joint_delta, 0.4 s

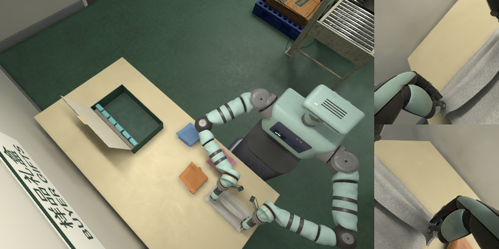R joints 70 41 -68 103 74 -97 107, 510 -72 64, -15 0 -99, 99 0 -15, 0, tips 12 35 103, 16 47 105, 3 46 103. L joints 82 52 -86 108 74 -79 107, 508 123 63, -14 0 -99, -99 0 14, 0, tips 12 -35 103, 15 -48 104, 4 -47 104. Torso joints 238. Base. Camera 766 -162 1257, -34 -23 -91, -69 72 7

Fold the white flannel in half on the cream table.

R482499487523492493524500t504523488i501483492m501495498 L483500491520490496520499t504477488i502516493m500506497
